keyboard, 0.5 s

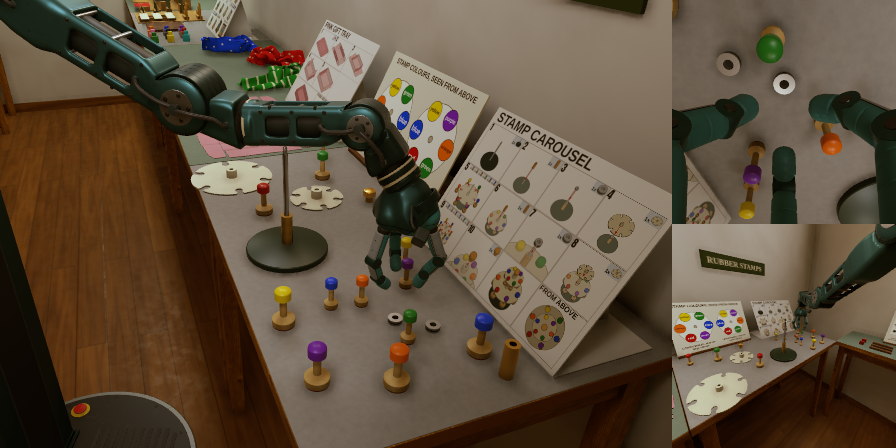R 111 495 723, 0 100 0, -91 0 41, 42, tips 0 -29 153, 25 14 153, -25 15 152. Base. Camera 1451, 1 49 87, 100 -2 0

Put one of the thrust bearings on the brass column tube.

> f41 x1
